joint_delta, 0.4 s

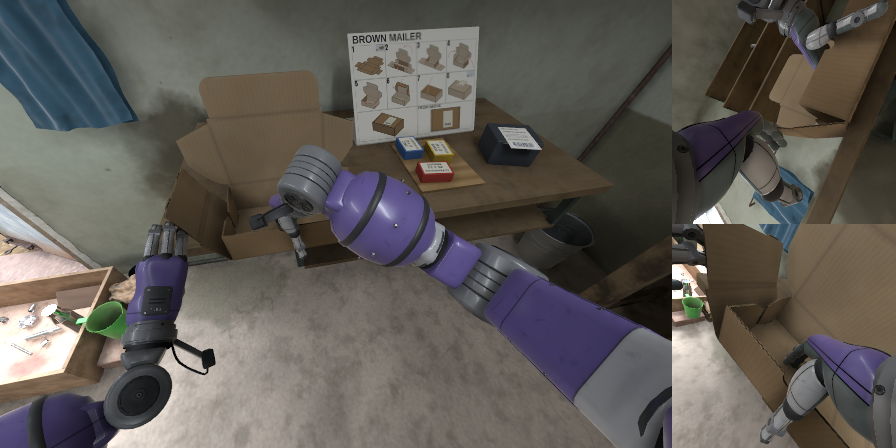R joints 77 17 -52 104 28 -90 38, 530 12 839, -6 -2 -100, 94 34 -6, 94, tips 15 -8 124, 21 99 125, 4 103 124, -12 94 122. L joints 43 58 -60 120 -77 -65 86, 507 224 873, 91 28 -29, -39 41 -82, 64, tips 15 -8 124, 21 -85 125, 4 -89 125, -12 -86 122. Torso joints 368. Base. Camera 181 -15 1246, 66 -13 -74, -19 -98 0

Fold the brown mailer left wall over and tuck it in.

R500496498479514495494497t500501500i500499500m500495502r500500500 L540485503583613544296508t500504500i501491500m500499500r500496500
